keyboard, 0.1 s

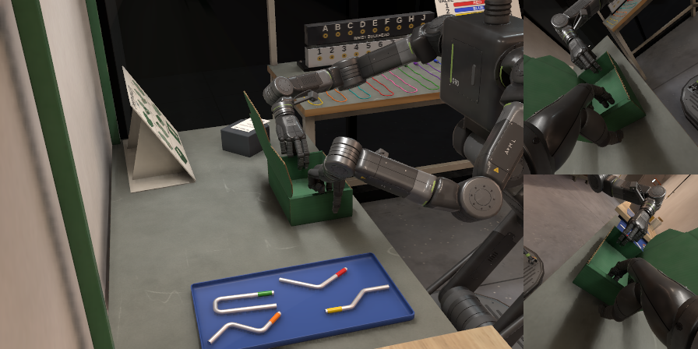R 63 742 1586, 5 99 -16, 24 -17 -96, 56, tips 14 11 124, 24 83 125, 6 82 125, -10 41 68, -22 39 59. L 130 741 1347, -4 99 14, 24 14 -96, 56, tips 15 -11 124, 24 -82 125, 6 -82 125, -10 -40 67, -21 -39 60. Base. Camera 1646, -3 44 90, 100 6 0

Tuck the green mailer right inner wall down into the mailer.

R> d1 r9 s1 ring 0 0 -1 L> a1 r9 s1
